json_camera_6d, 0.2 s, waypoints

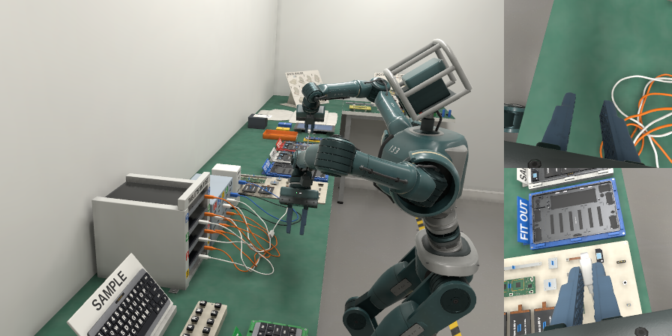R 238 -160 1958, 5 60 79, 99 7 -12, 11. L 126 181 1378, -13 97 -20, -98 -10 18, 28. Base. Camera 1544, 4 -95 -31
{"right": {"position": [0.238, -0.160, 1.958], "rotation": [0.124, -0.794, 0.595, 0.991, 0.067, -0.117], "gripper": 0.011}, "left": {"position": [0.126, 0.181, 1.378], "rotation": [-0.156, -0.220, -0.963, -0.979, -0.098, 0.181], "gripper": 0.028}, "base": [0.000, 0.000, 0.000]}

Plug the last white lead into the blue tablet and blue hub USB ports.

{"right": {"position": [0.254, -0.141, 1.995], "rotation": [0.160, -0.761, 0.629, 0.985, 0.081, -0.153], "gripper": 0.000}, "left": {"position": [0.128, 0.185, 1.381], "rotation": [-0.105, -0.216, -0.971, -0.989, -0.079, 0.125], "gripper": 0.028}, "base": [0.000, 0.000, 0.000]}
